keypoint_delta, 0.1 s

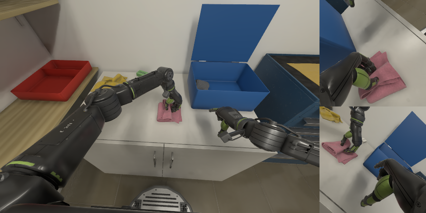R 252 461 308, -6 96 29, -16 -29 94, 72, tips 15 -12 123, 15 105 124, 6 44 75, -10 40 67, -21 39 60. L 59 535 447, -31 95 -1, -95 -31 6, 20, tips 15 -30 124, 21 -65 125, 4 -65 125, -12 -64 122, -28 -66 110. Base. Head 3 49. Camera 582, 0 75 66, 100 0 0

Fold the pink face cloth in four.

R500500500501501496499499504t500500500i500501500m500500500r501501500l500500501 L500497500491497500516505498t500509500i500493500m500494501r500492500l501492500 B500500500 E500500
